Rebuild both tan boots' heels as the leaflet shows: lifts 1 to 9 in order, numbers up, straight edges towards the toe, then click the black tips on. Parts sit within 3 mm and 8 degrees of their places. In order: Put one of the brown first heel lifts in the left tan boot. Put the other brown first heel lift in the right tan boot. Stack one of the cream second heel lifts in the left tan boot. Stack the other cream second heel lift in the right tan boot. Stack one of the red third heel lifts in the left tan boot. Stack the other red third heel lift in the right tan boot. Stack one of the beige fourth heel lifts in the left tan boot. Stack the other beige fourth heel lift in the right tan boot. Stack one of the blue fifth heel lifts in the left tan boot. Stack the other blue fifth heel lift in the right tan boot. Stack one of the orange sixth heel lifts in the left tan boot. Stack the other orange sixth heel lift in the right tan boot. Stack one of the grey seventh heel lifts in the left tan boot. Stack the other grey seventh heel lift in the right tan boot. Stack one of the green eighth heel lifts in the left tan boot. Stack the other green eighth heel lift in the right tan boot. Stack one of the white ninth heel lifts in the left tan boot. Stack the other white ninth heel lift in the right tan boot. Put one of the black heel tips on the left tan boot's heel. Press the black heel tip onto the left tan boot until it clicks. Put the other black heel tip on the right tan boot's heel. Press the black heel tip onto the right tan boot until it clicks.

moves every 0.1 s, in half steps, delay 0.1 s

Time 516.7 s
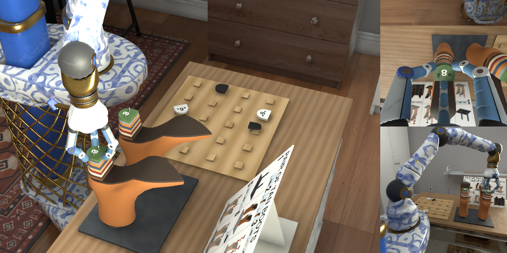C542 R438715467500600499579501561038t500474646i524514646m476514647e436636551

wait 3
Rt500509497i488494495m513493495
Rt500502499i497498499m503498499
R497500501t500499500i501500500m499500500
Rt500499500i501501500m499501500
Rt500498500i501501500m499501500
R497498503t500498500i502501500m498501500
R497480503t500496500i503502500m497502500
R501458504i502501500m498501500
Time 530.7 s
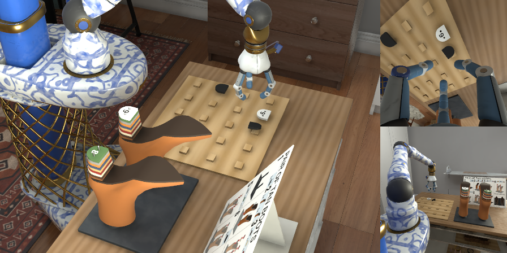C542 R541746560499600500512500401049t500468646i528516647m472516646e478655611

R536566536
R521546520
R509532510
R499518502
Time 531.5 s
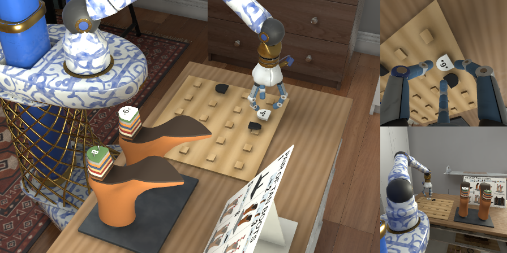C542 R549761567500600500512500401049t500468646i528516647m472516646e483663612

hold
hold
R496500499
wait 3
R494520498
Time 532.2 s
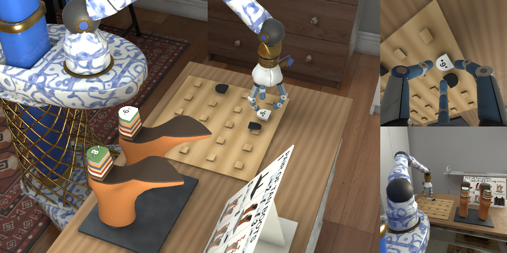C542 R549761567500600500512500401049t500468646i528516647m472516646e483663611

R491540497498498499500
R492546497
R496538501500500500500
R497522501
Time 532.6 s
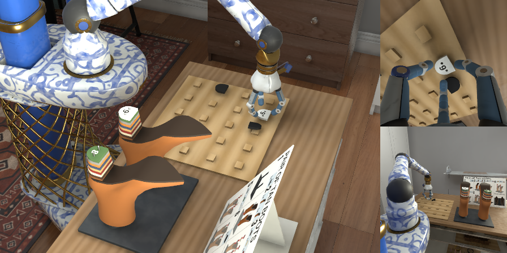C542 R549767566500600500513500401049t500468646i528516647m472516646e484665611

hold
hold
R496500501t500502500i498499500m502499500
R496502501t500507500i496498500m504498500
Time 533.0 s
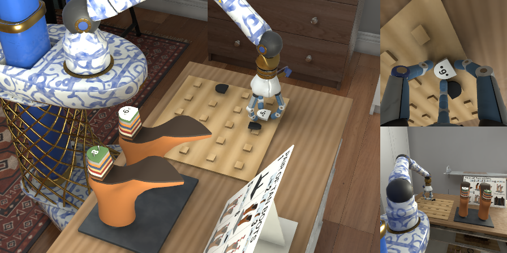C542 R549770566500600500513500401049t500468646i528516647m472516646e485667610

R497502501t500504500i496498500
Rt500504500i496498500m504498500
Rt500504500i496498500m504498500
R496496501i496497500m504498500
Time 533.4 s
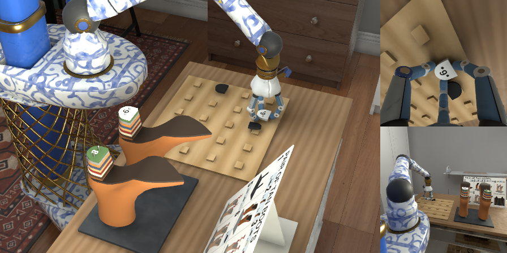C542 R549771566500600500513500401039t500473646i524514647m476514646e485667610

R496478501t500502500i496498499m503498499
R496452501t500507497i489493495m511494495
R494418498t500513494i482489491m517490491e501498490
R491394497t500514493i481489490m518490491
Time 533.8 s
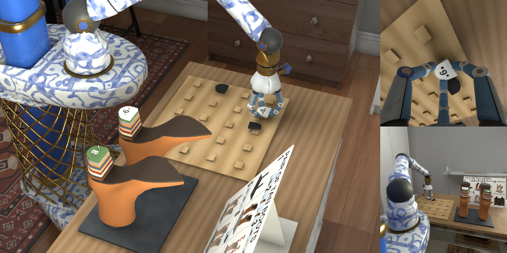C542 R548766566500600500513500401037t500474647i523513647m477513646e484664611

R484380492t500514494
R477372486
R470370477
R462372470
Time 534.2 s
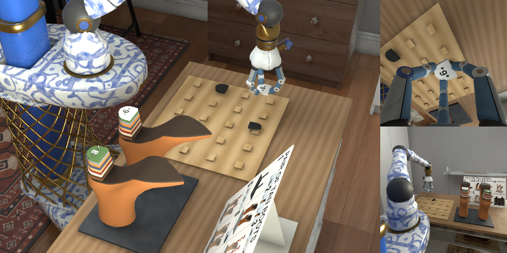C542 R545737564501600500513500401035t500475646i523513646m478512646e474649611

R453380460e490482467
R443386452
R434398445
R424408437
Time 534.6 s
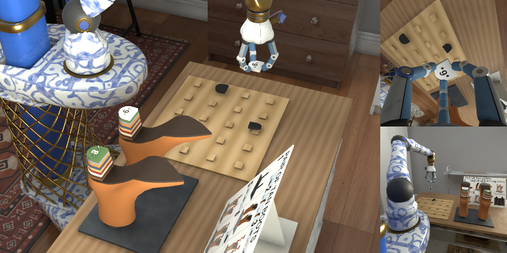C542 R537715556501600500513500401035t500475646i523513646m478512646e467640608

R416420430
R410432424
R404446418
R400456416499502502500e506504451
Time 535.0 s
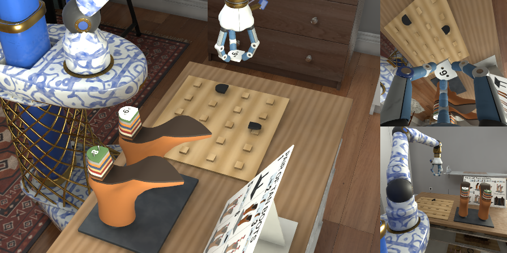C542 R521697542501600500513500401035t500475646i523513646m478512646e457631602

R400470416e513510451
R399480414e514512448
R396490410e515514444
R397498413e519520441
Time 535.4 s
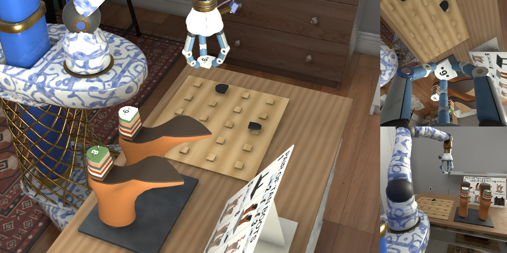C542 R500690523500600501512501401035t500475646i523513646m478512646e450626594

R397506413e522524436
R399510414
R400518412
R401524414
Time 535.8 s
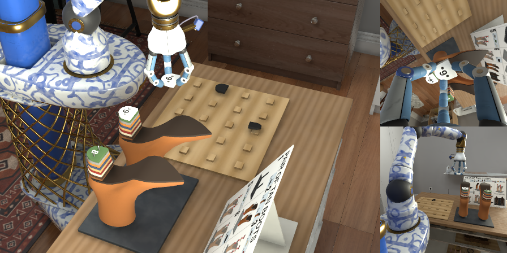C542 R478691504500600501512501401035t500475646i523513646m478512646e448626583

R401530414
R401534414
R405540416496502501500e514552412
R407544421e511556413
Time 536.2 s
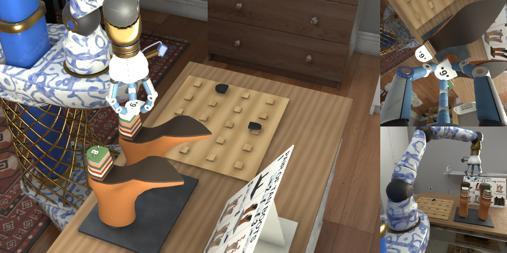C542 R458697485500600501512501401035t500475646i523513646m478512646e446631568

R421542434497500501500e506552422
R439534449
R461524467
R475518481
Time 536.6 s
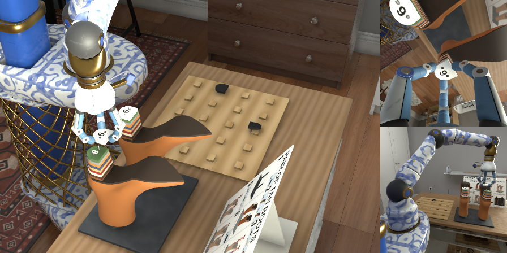C542 R440706470500600501512501401035t500475646i523513646m478512646e443639552

R486512491
R493506495
hold
R496502501
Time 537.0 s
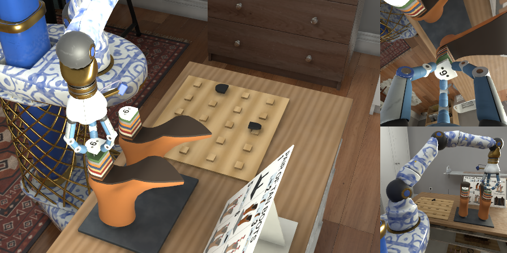C542 R438708467500600500512500401035t500475646i523513646m478512646e443640550

hold
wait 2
Ri482489491m518492492
R497502503
hold
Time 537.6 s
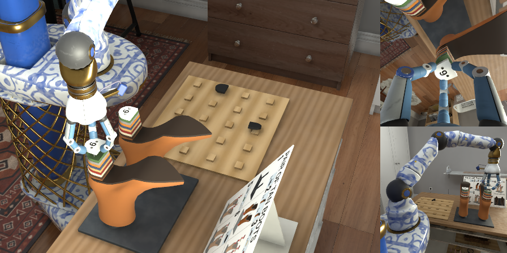C542 R438708467500600500512500401035t500475646i523513646m478513646e443640551

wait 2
R499504502501500498500
R499506504501500496500
R497508503
R497508501
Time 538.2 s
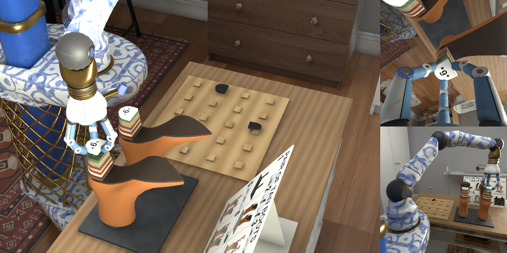C542 R438709468501600501512501401035t500475646i523513646m478513646e443639550

R498510499
R497508501
hold
R497502501
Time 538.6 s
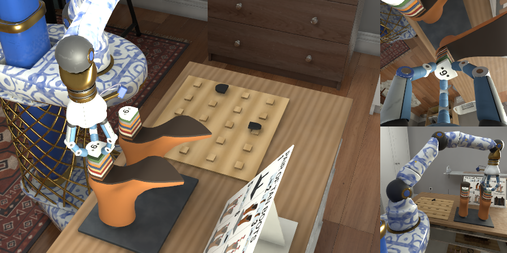C542 R438710468501600501512501401035t500475646i523513646m478513646e443640550

hold
hold
R497510503
R497516503
R497512501
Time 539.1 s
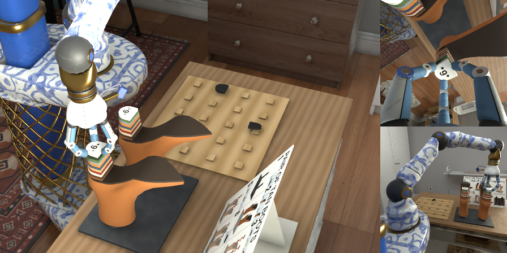C542 R438711468501600501512501401035t500475646i523513646m478513646e443640550

hold
Ri481490491m517491493
hold
Rt500510496i485492494m513493495
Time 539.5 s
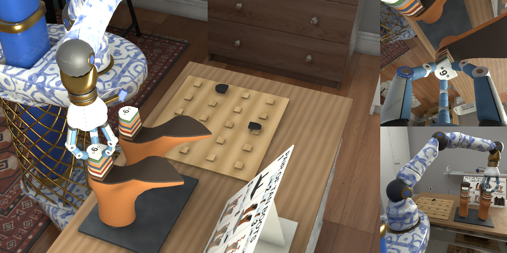C542 R438713468501600501512501401035t500475646i523513646m478513646e443640550

Rt500503499i495497498m505498498
Rt500499500i501500500m500501500
Rt500499500i501500500m499501500
Rt500498500i501500500
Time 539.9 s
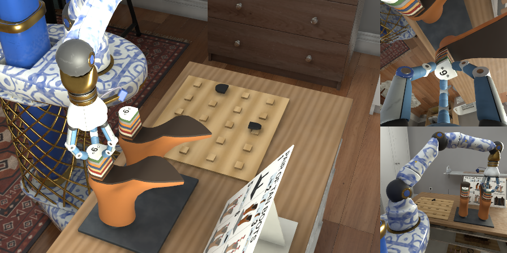C542 R438713468501600501512501401038t500474646i524514647m477514646e443640550

Rt500498500i502501500m498501500
R497496501t500497500i503501500
R499478504
R506458508t500498500i501501500m498501500
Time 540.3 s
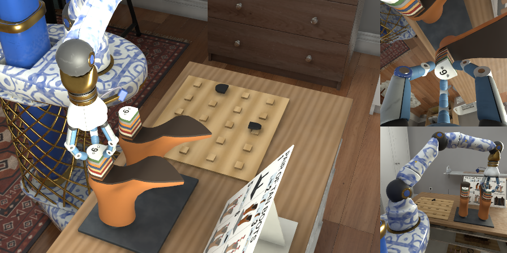C542 R438712468501600501512501401043t500471646i527515647m475515646e443640550

R531448526t500498500
R559448544i500501500m498501500
R586464564
R596486576e552498556
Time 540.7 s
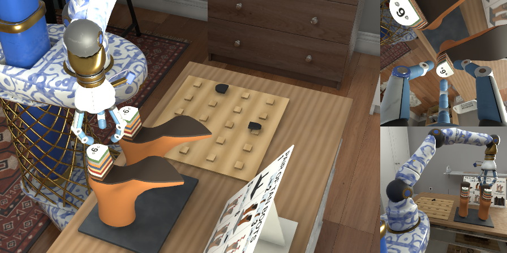C542 R447701474501600500512500401047t500469646i527516647m473516646e445634560

R599504586
R595514591
R590522593
R587526596
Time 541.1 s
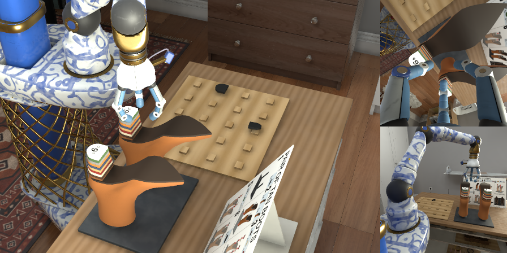C542 R469702492501600500512500401047t500469646i527516647m473516646e450630576

R582530599e542512555
R577534601
R573538606
R568538609
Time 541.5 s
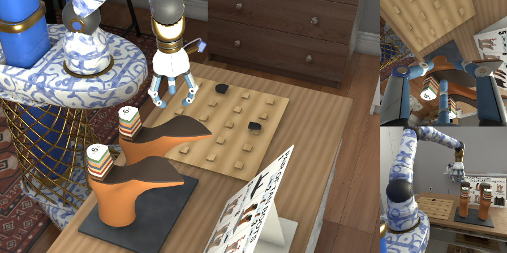C542 R485708510501600500512500401047t500469646i527516647m473516646e451628588

R563540611
R558544612e542526549
R553546614500498500500e543530551
R546548616e542530549
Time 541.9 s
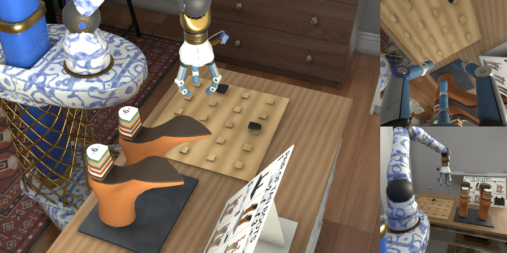C542 R499717533501600500512500401047t500469646i527516647m473516646e451627600

R540550616e540532548
R538552615
R534556616
R527558616
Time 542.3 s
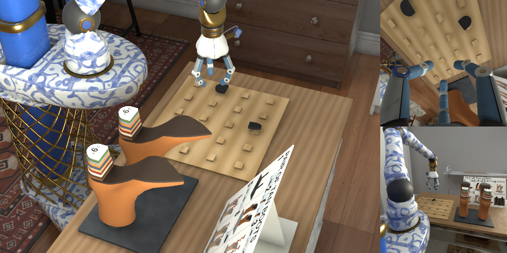C542 R510728557500600499513499401047t500469646i527516647m473516646e452629613

R522560614502500501500
R517564614e545550552
R512570610
R509572601
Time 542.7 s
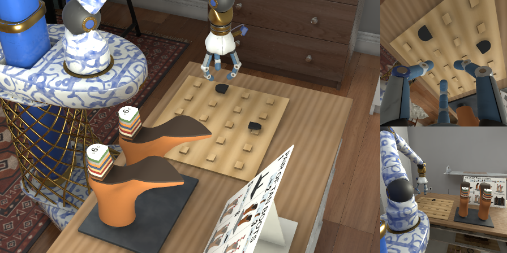C542 R516743585499600500513500401047t500469646i527516647m473516646e455635627

R505568578
R500558555
R498542535
R498526516
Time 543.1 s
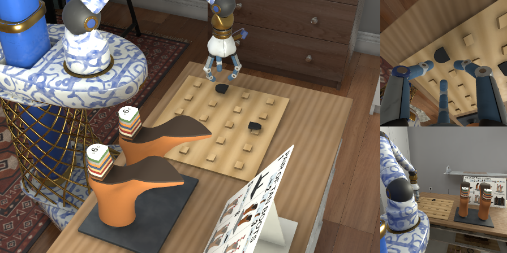C542 R517756599499600500513500401047t500469646i527516647m473516646e458640633

R498516506
R497510501
hold
hold
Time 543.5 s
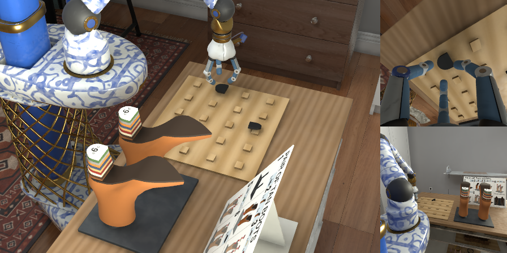C542 R517761601500600500513500401047t500469646i527516647m473516646e459642633

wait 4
R498498499
hold
hold
R497500501
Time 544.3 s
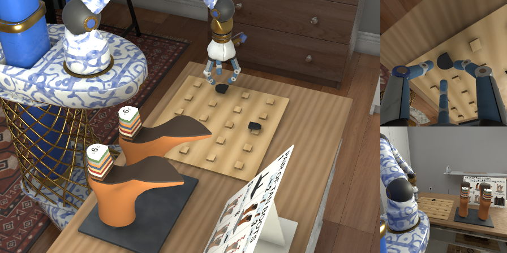C542 R517760601500600500513500401047t500469646i527516647m473516646e459642633

R497504501
R497522501
R500540500
R500542500
R498536499
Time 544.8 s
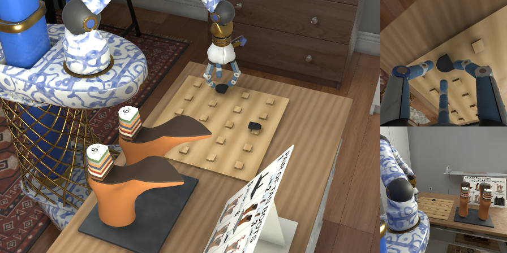C542 R517765601500600500513500401047t500469646i527516647m473516646e462644633

R497520501e534538501
R497508501
hold
hold
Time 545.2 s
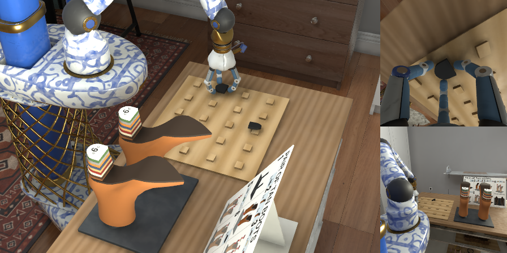C542 R517770601500600500513500401047t500469646i527516647m473516646e464647634

R497502501t500502500i498498500m502499500
Rt500507500i496497500m504498500
R497502501t500504500i496497500
Rt500504500i495497500m504498500
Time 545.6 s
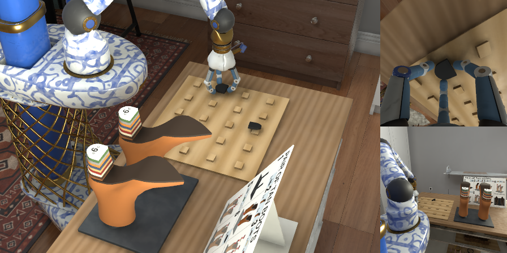C542 R517770601500600500513500401043t500471646i525515647m474515646e464647634

Rt500504500i495497500m504497500
R498498499t500499501i499500500m500499500
R498478499t500504498i492496496m507496497
R498454499t500511495i485491492m515492493
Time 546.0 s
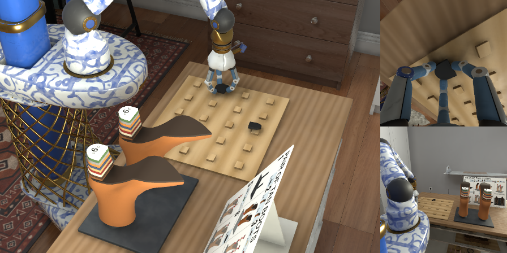C542 R517770601500600500513500401038t500474647i523513647m476513647e464647634

R497422497t500513495i484490492m517491493
R496396492t500510497i488493495m513494495
R496382482t500511496i486492494m514493494
R495374471t500513495i483491492m516492493e479474480
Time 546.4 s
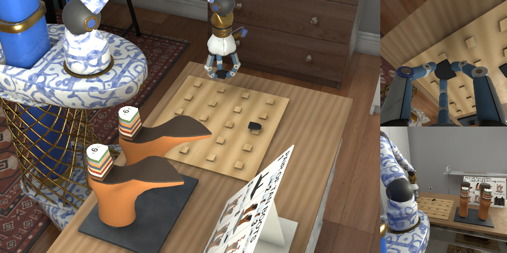C542 R517751599500600501513501401035t500475646i522512646m478512646e456639632

R494374458t500514494i482489491m518491492e487480476
R492378444
R488386430
R484394418
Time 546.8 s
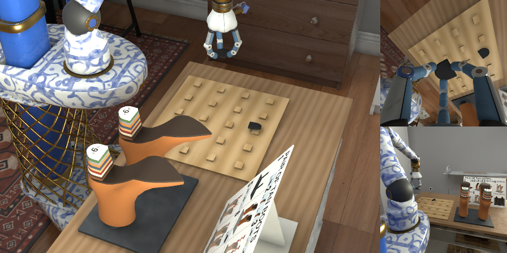C542 R516723587500600501513501401034t500475646i522512646m478513646e444627624

R479404408
R472416397
R462430391e541510461
R454442389
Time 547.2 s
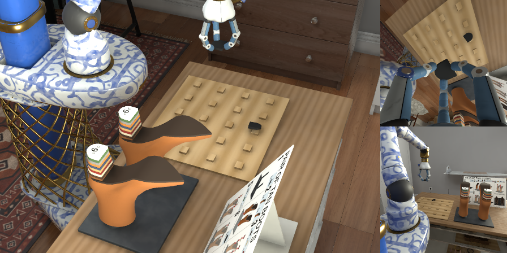C542 R512706568500600501513501401034t500475646i522512646m478513646e441623615

R447454390
R438464387
R430476391498502499500
R423484394
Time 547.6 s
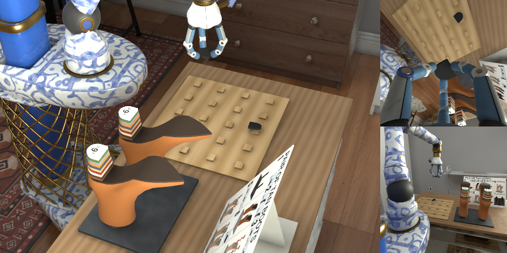C542 R499697541500600501513501401034t500475646i522512646m478513646e440621603

R414492400t500512495i483490492m516492493e547520457
R408500404t500514494i481489491m517491492e549522456
R403510409
R398516416
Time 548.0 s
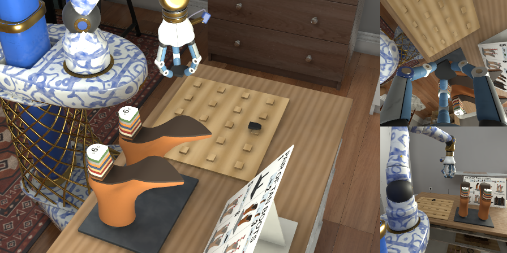C542 R481698520500600502512502401034t500476646i522512646m478513646e440621594

R395524425496502501500
R398530435
R413532451497500501500
R432532465
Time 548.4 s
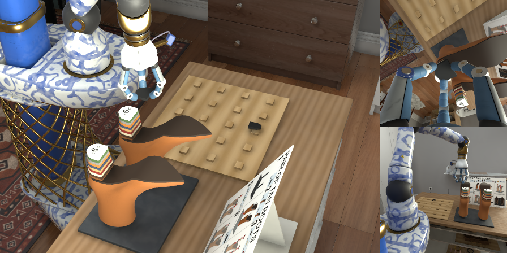C542 R460704505501600501512501401034t500476646i522512646m478513646e440622585

R454524480
R472516490
R484510497t500511496i484491493m515492494
R490506499t500509496i487492494m512494495
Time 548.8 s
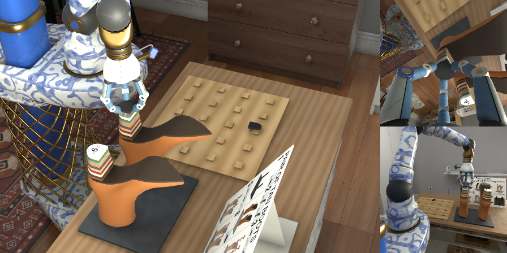C542 R453707502500600501512501401034t500476646i522512646m478513646e440623583

hold
hold
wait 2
R497502501
R499504502503502499500
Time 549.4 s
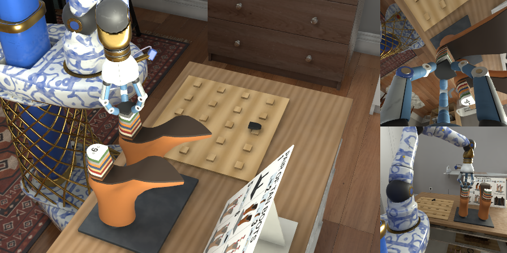C542 R453708502500600500512500401035t500475646i522512646m478513646e440623582

R499506502
R497508501
R497508501
R497506501
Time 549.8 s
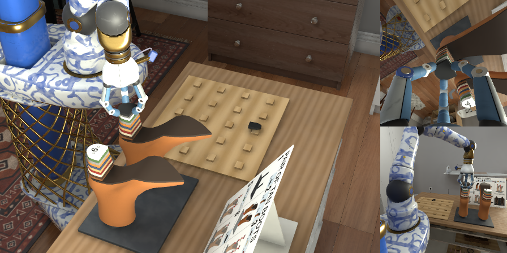C542 R453709502500600502511502401035t500475646i522512646m478513646e441623581

R497504501
Rt500511496
Rt500512496i484491493m514492494
Rt500514495i482490492m516491493
Rt500511496i486492494m513493495
R497500501t500504498i495497498m505498498
Rt500499500i501500500m499500500
Rt500499500i501501500m499501500
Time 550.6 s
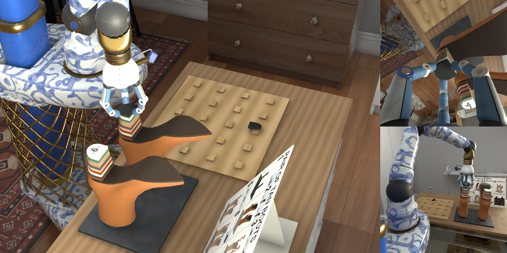C542 R453710502500600502511502401038t500473646i524513647m477513646e441624581

Rt500498500i501501500m499501500
hold
R497498501
R497492503
R497484503t500501500
R495482502498500499500e529516495
